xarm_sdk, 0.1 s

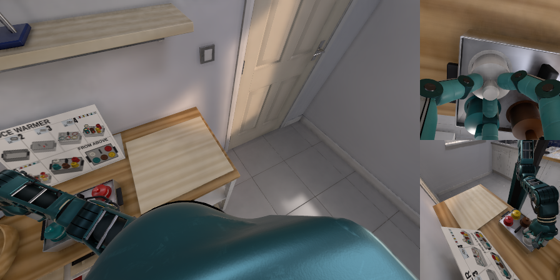R 484 455 971, -1 0 -100, -35 -94 0, 21, tips 0 -18 151, 16 9 151, -16 9 151. Base. Camera 95 -32 1606, 52 -26 -82, -45 -89 0
arm.set_servo_cartesian([483.9, 454.9, 970.9, 179.8, 0.3, -20.6])
arm.set_gripper_position(120)
arm.move_thumb(0.0, -18.3, 151.3)
arm.move_index(16.4, 9.4, 151.2)
arm.move_middle(-16.4, 9.5, 151.1)
base.move(0.0, 0.0, 0.0)

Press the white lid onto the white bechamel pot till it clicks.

arm.set_servo_cartesian([483.7, 454.6, 982.9, 179.8, 0.3, -20.5])
arm.set_gripper_position(128)
arm.move_thumb(0.0, -18.7, 151.4)
arm.move_index(17.4, 9.3, 151.4)
arm.move_middle(-17.2, 9.8, 151.4)
